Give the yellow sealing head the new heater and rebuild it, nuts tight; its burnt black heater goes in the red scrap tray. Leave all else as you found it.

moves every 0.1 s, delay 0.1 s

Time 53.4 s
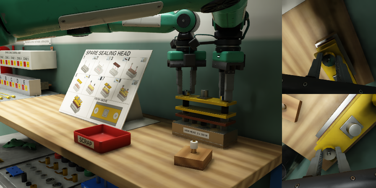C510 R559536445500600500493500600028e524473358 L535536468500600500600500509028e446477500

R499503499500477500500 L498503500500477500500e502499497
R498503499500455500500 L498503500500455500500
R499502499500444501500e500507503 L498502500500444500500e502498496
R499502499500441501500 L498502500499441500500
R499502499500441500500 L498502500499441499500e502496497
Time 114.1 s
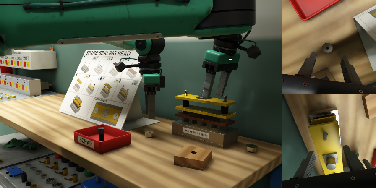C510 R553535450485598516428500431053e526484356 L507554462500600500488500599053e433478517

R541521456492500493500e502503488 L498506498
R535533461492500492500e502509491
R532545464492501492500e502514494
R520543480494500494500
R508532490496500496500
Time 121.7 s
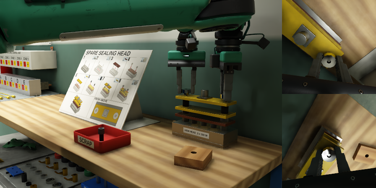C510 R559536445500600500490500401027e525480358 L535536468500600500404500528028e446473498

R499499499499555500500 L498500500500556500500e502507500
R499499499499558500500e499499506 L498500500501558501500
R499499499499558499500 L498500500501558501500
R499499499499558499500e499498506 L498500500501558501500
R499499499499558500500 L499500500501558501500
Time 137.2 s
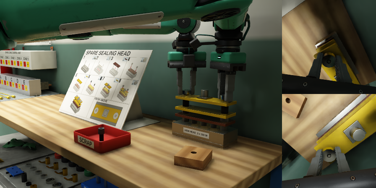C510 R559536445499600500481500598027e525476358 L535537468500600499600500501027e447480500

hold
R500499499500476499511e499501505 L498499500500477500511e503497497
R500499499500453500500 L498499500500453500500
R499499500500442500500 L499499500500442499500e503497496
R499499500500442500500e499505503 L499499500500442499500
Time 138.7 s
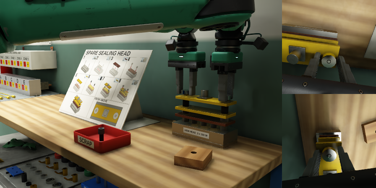C510 R559536445500600500447500415038e525480358 L535536468500600500426500568038e446475499

R498499500500488499500 L499499500500488500500
R498499500500531499500e499500503 L499499500500531500500e502503498
R498499499500554500500 L498499500500554500500
R498499499500558500500e499498503 L498499500500558500500
R498499500500558500500 L498499500501558501500
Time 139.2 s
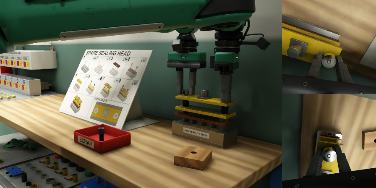C510 R559536445500600500446500416029e525480357 L535537468500600500427500569029e446474499

R498499500499558500500 L499499500501557501500e503508497
R499499500499558500500 L499499500501557501500
R499499500499557500500e498497506 L499499500501558500500e504505497
R499499500500557500500 L499499499501558500500
R499499500500558500500e499497505 L499499499501557500500
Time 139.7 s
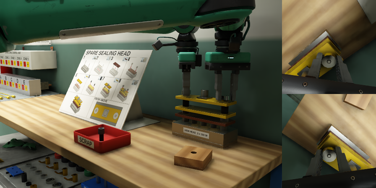C510 R559537445500600500400500505029e525478358 L535537468500600499523501597029e446477500

R499499500500558500500 L499499499501558500500
R500499500499558500500 L498499499501558500500e502504498
R500499500499558500500e498497506 L498499499501558500500
R500499500500550499510 L498499499501550500510
R500499500500511499509 L498499499501511500509
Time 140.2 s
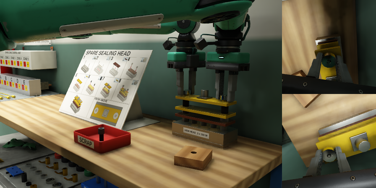C510 R559537445499600500454500589029e525476358 L535537468500600499596500529029e446479500

R500499499500469499500 L499499500501469500500e502500496
R499499499500447500500e500505505 L499498500500447499500
R499499499500443500500 L499498500500443499500
R498499500500442500500e500505504 L498499500500442499500e501498497
R499499500500442500500 L498500500499442499500
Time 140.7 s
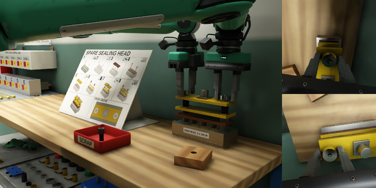C510 R559537445500600500421500562038e525477358 L535537468500600500575500566038e446478500

R499498500500442500500e500504504 L499499500499442499500e502497496
R499499500500443500500 L499499500499443500500
R499499500501443500500e500504503 L499498500500443500500
R499499500501442500500 L498499500500442499500
R498499500500442500500 L498499500500442499500e501496497
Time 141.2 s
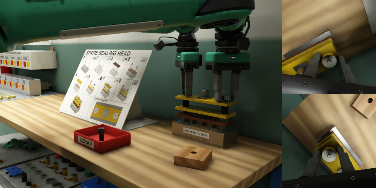C510 R559537445500600500412500453038e525479357 L535537468500600500470500595038e447476499

R498499500500443500500 L498499501499442499500
R499499500500443500500e500503504 L499498500499443499500e502495495
R499499499500450500462 L499500500499451499462
R498498500500489500500 L499499500500489500500
R498498499500531500500e499499502 L498499500500530500500
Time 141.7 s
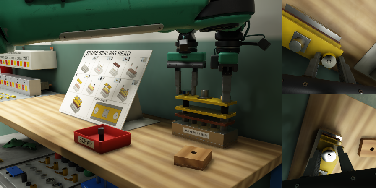C510 R559537445500600500482500402028e525480358 L535537468500600500407500536028e446473499

R498498499500553500500 L498499499501553500500
R498498500500558500500 L498499499501558501500e503506497
R498498500500558500500 L498499499500558501500
R498498500499558500500e498498505 L498499499500558501500
R499498500499558500500 L498499499501558501500
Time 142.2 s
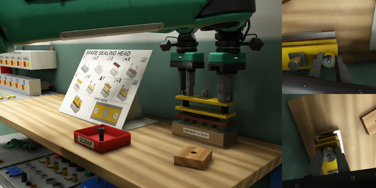C510 R559537445500600500417500445027e525480357 L535537468501600500461500592027e446476500

R499498500499558500500e498496506 L498499499501558501500e504505496
R499498500499558500500 L498499499501558501500
R499498500499558500500 L498499499501558501500
R499498500499558500500e498498506 L498499500501558501500e503505497
R500498500499558499500 L498499500502557501500
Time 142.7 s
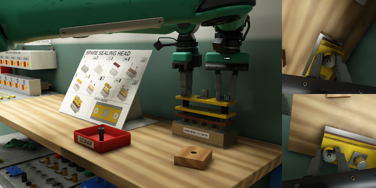C510 R559537445500600500411500545027e525478357 L535537468500600499561501580027e446479500

R500498500499558499500e498496506 L498499500502558500500
R500498500499550499511 L498499500501550500511
R500498499500512499500 L498499500501512500500
R500498499500469500500e500503504 L499499500500469500500e501498496
R499500499500447500500 L499499499500447499500
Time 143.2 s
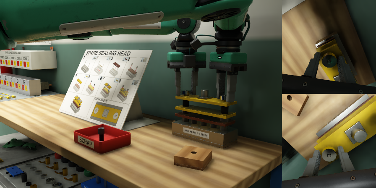C510 R559537445500600501469499595038e525476358 L535537468500600500599500514038e447480500

R499499500500442500500 L499498500500442499500
R499500500500442500500e500505505 L498499500500442499500e501498497
R499499500500442500500 L499499501500442499500
R498498500500442499500 L499498500499442499500e503497496
R498499499500443500500 L498499500499442499500
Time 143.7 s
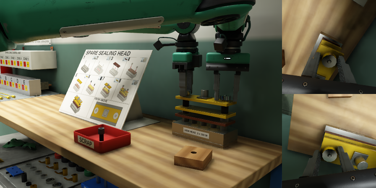C510 R559537445499600500403499524038e525478358 L535537468500600500542499591038e446477500

R499499499500443500500e500504504 L498499500499442499500e502497497
R499499500500443500500 L498499500499443500500
R499498500501442500500 L499498500500442500500
R498500500501449500462e500504503 L499499500500450500462e503499495
R499499500500489500500 L499500500500489499500
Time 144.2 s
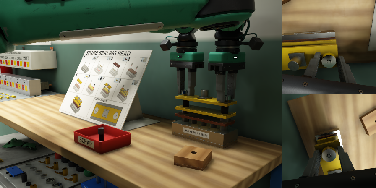C510 R559537445500600500430500428038e525480358 L535537468500600500442500581038e447476499

R499498500500531500500 L498499500500531500500
R498498500500553500500e499499504 L498499500500553500500e502505499
R498498500499558500500 L498499500500558501500
R498498500499558500500 L499499500501558500500
R499498500499558500500e499497505 L499499499501558500500e502507498
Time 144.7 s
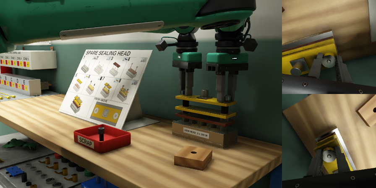C510 R559537445500600500407500464027e525479357 L535537468500600500481500598027e446476500

R499498500499557500500 L499499499501557501500
R499498500499558500500 L499499499501558501500
R500498500499558500500e498497506 L498499499501558501500e502504497
R500498500499558499500 L498499499501558500500
R500498500499557499500 L498499499501557500500
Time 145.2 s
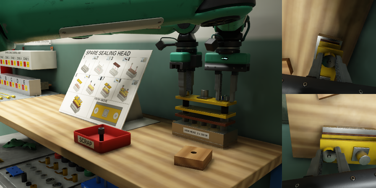C510 R559537445499600500422500563027e525478358 L535537468500600499576500565027e446479500

R500498500500554499500e498497505 L498499499501554500500e504504498
R500498500500535499500 L498499499501535500500
L498499499501514500500
hold
hold
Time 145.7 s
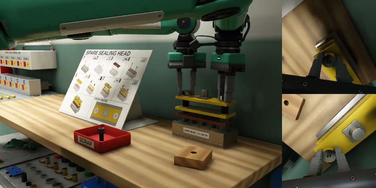C510 R558537445499600500483499599027e525476358 L535537468500600499600500499027e446480500

R501498499500477499511 L498499499501477500511
R501498499500454499500 L498499499500453500500e503499496
R500498499500443499500 L498499499500442500500
R498499500500441500500e500504505 L498499499500441499500e502497496
R499499500500442500500 L498499499500442499500
